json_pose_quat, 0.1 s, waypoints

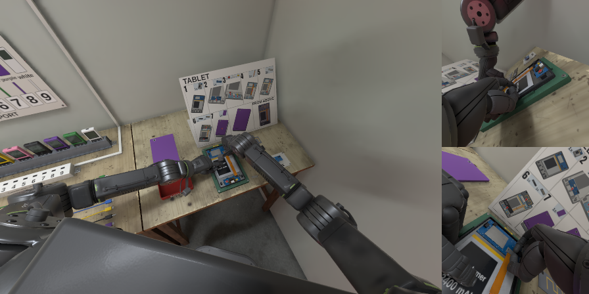R 541 88 16, 4 3 -100, 83 56 5, 0, tips 15 31 91, 15 48 92, 6 37 55, -8 33 50, -17 33 45. L 439 130 3, 26 -25 -93, -68 64 -36, 0, tips 27 -66 79, 25 -92 102, 5 -34 53, -8 -31 49, -19 -31 46. Base. Head 13 54. Camera 122 18 642, 57 13 -81, 22 -97 0
{"right": {"position": [0.541, 0.088, 0.016], "rotation": [0.011, 0.468, 0.883, 0.021], "gripper": 0.000, "thumb": [0.015, 0.031, 0.091], "index": [0.015, 0.048, 0.092], "middle": [0.006, 0.037, 0.055], "ring": [-0.008, 0.033, 0.050], "little": [-0.017, 0.033, 0.045]}, "left": {"position": [0.439, 0.130, 0.003], "rotation": [0.070, -0.387, 0.904, -0.168], "gripper": 0.000, "thumb": [0.027, -0.066, 0.079], "index": [0.025, -0.092, 0.102], "middle": [0.005, -0.034, 0.053], "ring": [-0.008, -0.031, 0.049], "little": [-0.019, -0.031, 0.046]}, "base": [0.000, 0.000, 0.000], "head": [0.225, 0.950]}

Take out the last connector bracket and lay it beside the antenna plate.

{"right": {"position": [0.541, 0.088, 0.026], "rotation": [0.009, 0.471, 0.882, 0.021], "thumb": [0.015, 0.038, 0.087], "index": [0.017, 0.040, 0.088], "middle": [0.006, 0.037, 0.054], "ring": [-0.008, 0.033, 0.049], "little": [-0.017, 0.034, 0.043]}, "left": {"position": [0.438, 0.132, -0.004], "rotation": [0.065, -0.388, 0.907, -0.150], "index": [0.022, -0.074, 0.106], "middle": [0.005, -0.034, 0.054], "ring": [-0.008, -0.031, 0.050]}, "base": [0.000, 0.000, 0.001], "head": [0.215, 0.952]}
